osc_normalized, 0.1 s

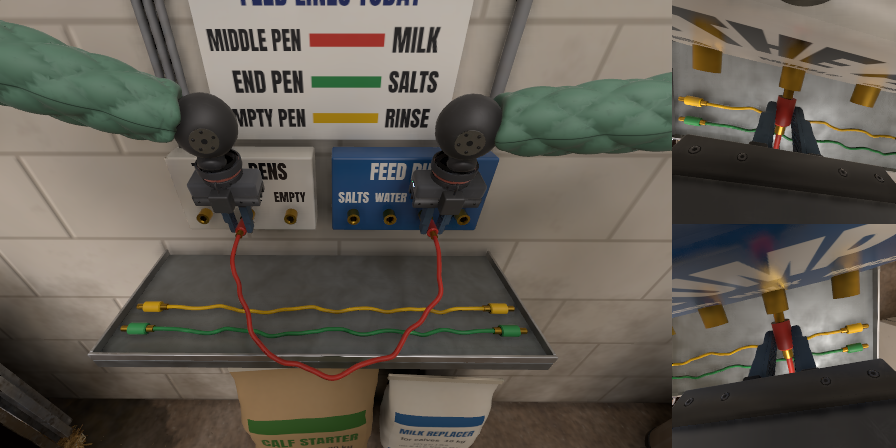R 604 -156 1027, 20 1 -98, 5 -100 0, 20. L 587 214 1028, 20 1 -98, 4 -100 0, 20. Camera 145 5 1357, 81 4 -58, 6 -100 0

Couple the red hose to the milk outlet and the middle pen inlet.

[0.028, 0.000, -0.001, 0.001, -0.009, 0.003, 1.00, 0.026, 0.001, 0.000, 0.001, -0.006, 0.000, 0.99]
